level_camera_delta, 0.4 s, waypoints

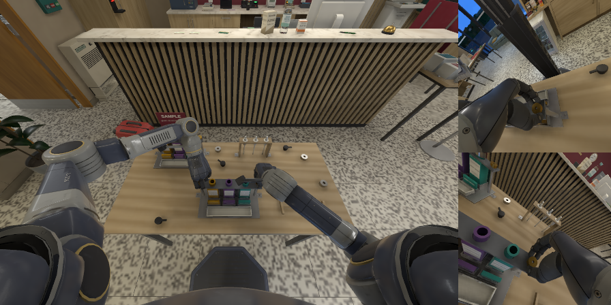R 122 580 297, -1 100 1, 4 -1 100, 19, tips 14 27 125, 24 60 125, 5 62 125, -10 43 56, -22 42 51. L -126 582 295, 0 100 0, -35 0 94, 19, tips 15 -28 125, 24 -63 125, 6 -62 125, -10 -42 56, -22 -42 51. Base. Head 0 52. Camera 725, 0 79 61, 100 0 0

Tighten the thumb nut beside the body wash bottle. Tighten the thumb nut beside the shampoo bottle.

R501502497500403499507t499498499i500505500m500504500r500499501l500500501 L500500500500404500505t501501500i500497500m500496500r500500501l501501501 B500500500
